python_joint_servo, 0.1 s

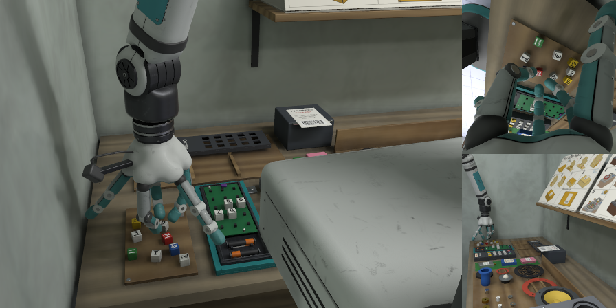R joints -37 40 113 1 27 68, 442 286 879, 0 0 -100, 85 -53 0, 23, tips 0 -19 147, 108 -35 133, 11 16 147, -11 16 147, -112 -36 130. Torso joints 762. Base. Camera -133 320 1289, 86 -23 -46, -25 -97 0
arm.servo_j([-0.638, 0.698, 1.973, 0.011, 0.466, 1.191])
arm.gripper.move(0.023)
arm.move_thumb(0.000, -0.019, 0.147)
arm.move_index(0.108, -0.035, 0.133)
arm.move_middle(0.011, 0.016, 0.147)
arm.move_ring(-0.011, 0.016, 0.147)
arm.move_little(-0.112, -0.036, 0.130)
torso.move(0.762)
base.move(0.000, 0.000, 0.000)

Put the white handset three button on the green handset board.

arm.servo_j([-0.638, 0.701, 1.962, 0.011, 0.477, 0.833])
arm.move_thumb(0.000, -0.020, 0.147)
arm.move_index(0.112, -0.036, 0.130)
arm.move_ring(-0.012, 0.015, 0.147)
arm.move_little(-0.114, -0.037, 0.128)
